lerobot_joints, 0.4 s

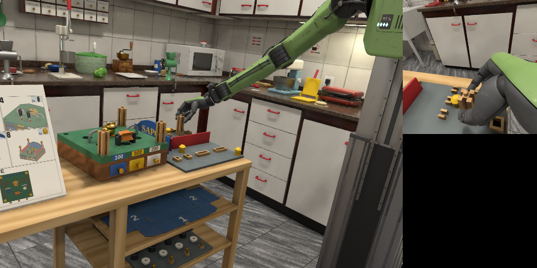R joints -18 53 48 1 128, 328 -694 887, 64 9 -76, 14 -99 0, 22, tips 14 21 125, 15 73 125, 6 43 74, -10 40 66. Torso joints 866. Base. Camera 1095 444 1225, -59 -76 -28, -80 58 12
{"j1.pos": -18.3, "j2.pos": 53.2, "j3.pos": 48.4, "j4.pos": 0.8, "j5.pos": 127.9, "grip.pos": 23, "thumb_x.pos": 14.4, "thumb_y.pos": 21.0, "thumb_z.pos": 124.5, "index_x.pos": 15.1, "index_y.pos": 72.8, "index_z.pos": 125.2, "middle_x.pos": 6.3, "middle_y.pos": 43.0, "middle_z.pos": 73.7, "ring_x.pos": -10.0, "ring_y.pos": 40.4, "ring_z.pos": 65.7, "t1.pos": 865.8, "forward.pos": 0.0, "left.pos": 0.0, "turn_left.pos": 0.0}

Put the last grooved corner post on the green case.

{"j1.pos": -18.3, "j2.pos": 53.3, "j3.pos": 48.5, "j4.pos": 0.8, "j5.pos": 128.0, "grip.pos": 13, "thumb_x.pos": 15.3, "thumb_y.pos": 28.6, "thumb_z.pos": 124.5, "index_x.pos": 15.2, "index_y.pos": 67.1, "index_z.pos": 125.2, "middle_x.pos": 6.3, "middle_y.pos": 43.2, "middle_z.pos": 73.7, "ring_x.pos": -10.0, "ring_y.pos": 41.1, "ring_z.pos": 65.0, "t1.pos": 865.8, "forward.pos": 0.2, "left.pos": 0.0, "turn_left.pos": 0.0}
